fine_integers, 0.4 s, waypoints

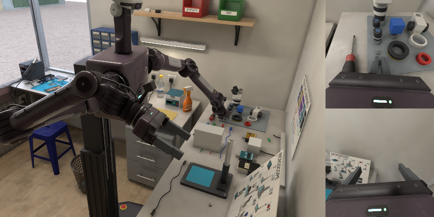R 400 -439 527, 90 -6 -42, 2 -98 20, 110. L 517 684 35, 27 74 -61, 94 -34 0, 8. Base. Camera 484 -969 904, -22 86 -46, 96 27 3
39969,-43935,52725,25214,1848,15914,11000,51695,68448,3506,-19993,-14004,-9751,781,0,0,0

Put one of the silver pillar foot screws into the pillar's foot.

39955,-43928,52738,25205,1844,15931,11000,52193,66794,6715,-20417,-13535,-10071,0,-3,-4,-3
